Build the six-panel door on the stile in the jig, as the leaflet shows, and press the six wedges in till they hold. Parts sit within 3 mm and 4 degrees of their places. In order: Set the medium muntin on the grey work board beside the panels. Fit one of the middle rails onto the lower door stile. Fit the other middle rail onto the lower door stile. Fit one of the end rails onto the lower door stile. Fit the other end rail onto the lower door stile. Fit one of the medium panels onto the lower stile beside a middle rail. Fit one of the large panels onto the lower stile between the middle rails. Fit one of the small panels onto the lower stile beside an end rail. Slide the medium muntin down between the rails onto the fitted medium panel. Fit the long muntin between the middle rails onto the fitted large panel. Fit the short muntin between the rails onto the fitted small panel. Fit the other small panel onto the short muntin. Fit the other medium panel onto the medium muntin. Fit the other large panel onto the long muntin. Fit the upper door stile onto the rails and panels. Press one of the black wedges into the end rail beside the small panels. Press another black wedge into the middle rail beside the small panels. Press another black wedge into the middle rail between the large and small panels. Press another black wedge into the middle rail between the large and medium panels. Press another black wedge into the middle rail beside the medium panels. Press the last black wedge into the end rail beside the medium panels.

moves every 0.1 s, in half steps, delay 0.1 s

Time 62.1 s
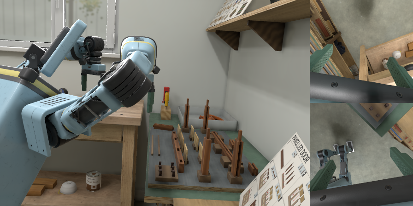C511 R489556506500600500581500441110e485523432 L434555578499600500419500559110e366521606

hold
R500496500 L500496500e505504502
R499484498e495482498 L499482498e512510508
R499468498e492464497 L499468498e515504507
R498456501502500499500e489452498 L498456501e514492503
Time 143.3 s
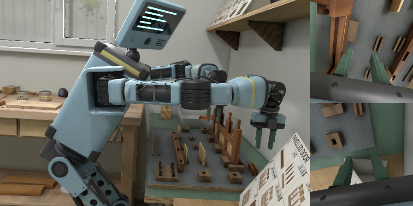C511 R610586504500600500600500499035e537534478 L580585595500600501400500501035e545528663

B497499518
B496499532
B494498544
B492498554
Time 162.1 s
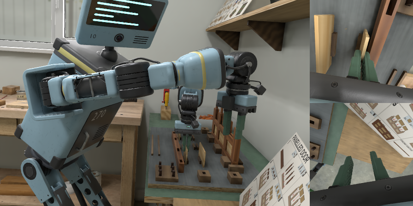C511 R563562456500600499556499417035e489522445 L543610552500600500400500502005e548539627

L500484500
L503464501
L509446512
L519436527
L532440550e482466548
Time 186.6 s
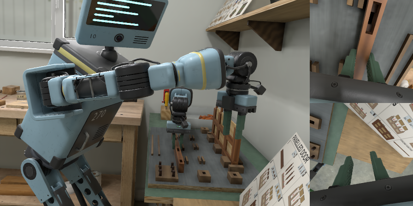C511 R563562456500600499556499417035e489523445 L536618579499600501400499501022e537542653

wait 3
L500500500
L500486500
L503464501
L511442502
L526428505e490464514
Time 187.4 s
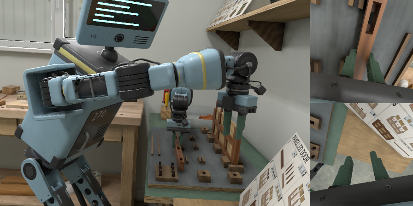C511 R564562456500600499556499417035e489523445 L536614580499600501400499501022e536541654

L547426510e490462512
L567428513
L577430516
L577430516
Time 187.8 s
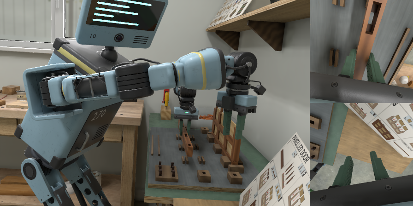C511 R563562456500600499556499417035e489523445 L546599581499600501400499501022e534534657

L575432517
L575432517
L575432517
L577432516e506470483
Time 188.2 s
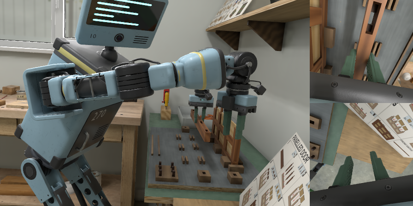C511 R563562456500600499556499417035e489523445 L563584585499600501400499501022e534530656

L577430516
L575430517
L574434515
L572438516
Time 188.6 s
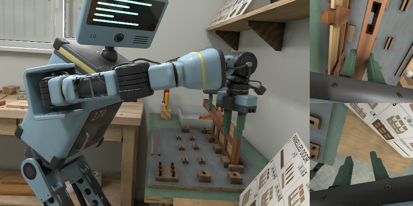C511 R564562456500600499556499417035e489523445 L580569589499600501400499501022e536524651

L559452514
L544470509
L530498506
L516516503500500500500
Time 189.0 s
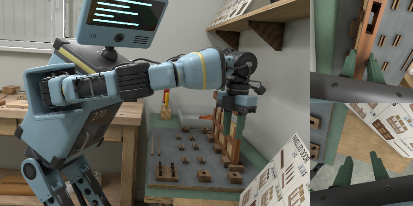C511 R564562456500600499556499417035e489523445 L593558592499600501400499501022e539520643

L505516502
hold
hold
hold
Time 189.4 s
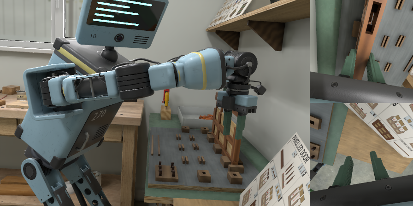C511 R564562456500600499556499417035e489523445 L595561592499600501400499501022e540521643

L500504500
L500510500
L500512500
L499510498
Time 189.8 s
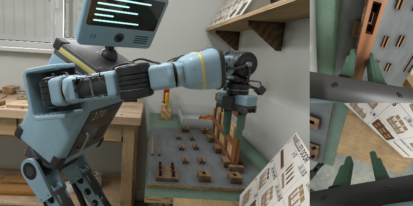C511 R564562456500600499556499417035e489523445 L595562592499600501400499501022e540522643

L499510498
L498512501
L498516501
L500520500
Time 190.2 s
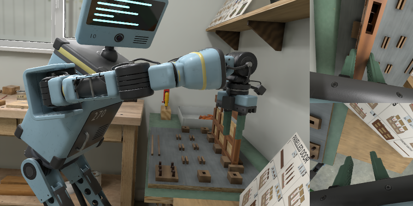C511 R564562456500600499556499417035e489523445 L595565592499600501400499501022e540523643

L500524500
L500526500
L500522500
L500516500
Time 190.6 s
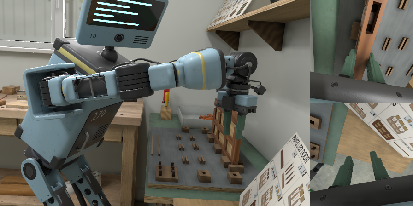C511 R564562456500600499556499417035e489523445 L595570592499600501400499501022e540525644

L500514500
L500514500e497498503
hold
hold
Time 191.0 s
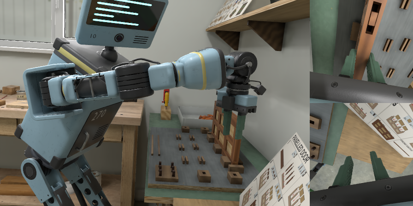C511 R563562456500600499556499417035e489522445 L595573592499600501400499501022e540526645

L500506500
hold
L500508500500500500520
hold
hold
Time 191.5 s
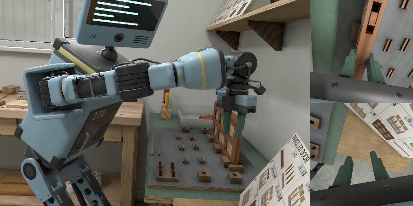C511 R563562456500600499556499417035e489523445 L595573592500600501400500501027e540526645

hold
L498496501
L498482501
L500464500500500500484
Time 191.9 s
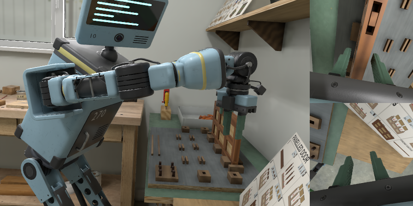C511 R563562456500600499556499417035e489522445 L595574592499600501400499501042e540526645

L498448494
L491444488
L476462477
L462486463
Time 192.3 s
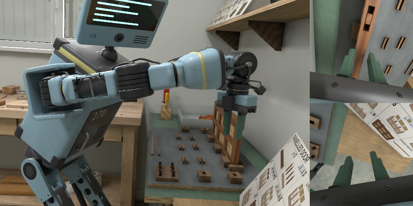C511 R564562456500600499556499417035e489522445 L594564591500600501400500501026e540522643

L448512447
L438530438
L435540435e503502492
L435540435
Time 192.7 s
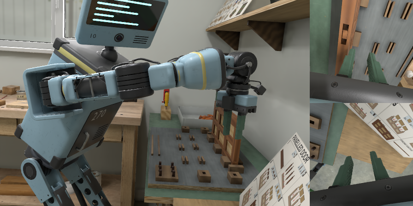C511 R563562456500600499556499417035e489522445 L583565580500600501400500501026e540522642

L432538434
L432540434
L434540433
L434540433
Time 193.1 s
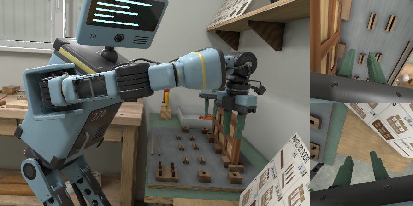C511 R563562456500600499556499417035e489523445 L568574566500600501400500501026e543523638

L432540434e516504451
L432540434e514500448
L432540434
L434540433
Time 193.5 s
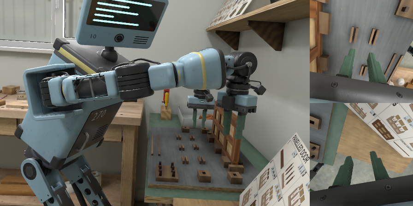C511 R563562456500600499556499417035e489523445 L553583551500600501400500501026e546524627

L434540433
L432542434
L435544435
L438548438
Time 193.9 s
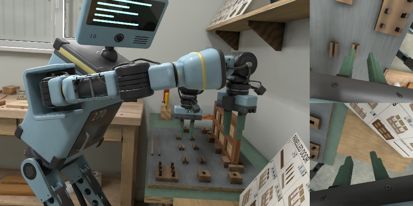C511 R564562456500600499556499417035e489523445 L538592536500600501400500501026e549527611

L452560452e499528436
L469570469e500530460
L484562487
L496544495
